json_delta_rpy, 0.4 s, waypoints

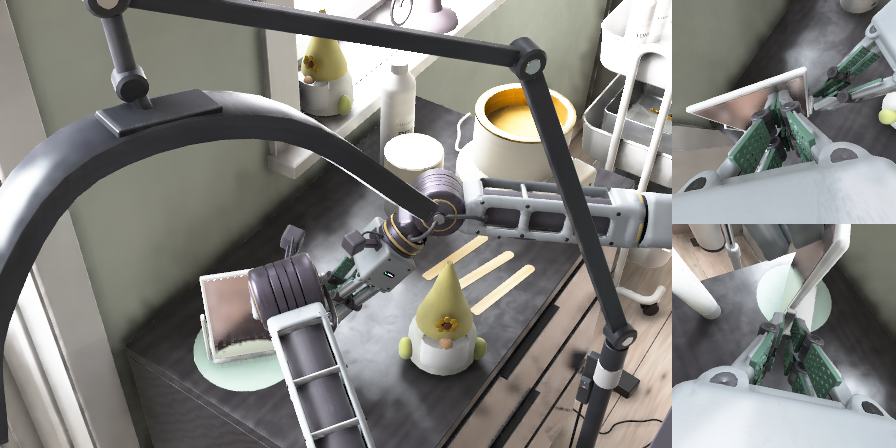R 703 -130 87, 45 50 -74, 73 -68 -2, 12. L 734 -59 150, 48 -46 -75, -70 -71 0, 0. Camera 161 559 1064, 44 -58 -68, -80 -59 -2

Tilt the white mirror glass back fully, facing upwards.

{"right": {"position": {"x": -0.1, "y": 0.3, "z": -0.7}, "rotation": {"roll": -0.2, "pitch": 0.1, "yaw": 0.2}, "grip": 0.00}, "left": {"position": {"x": 23.3, "y": -21.3, "z": -11.9}, "rotation": {"roll": -0.1, "pitch": -0.2, "yaw": 0.1}}}
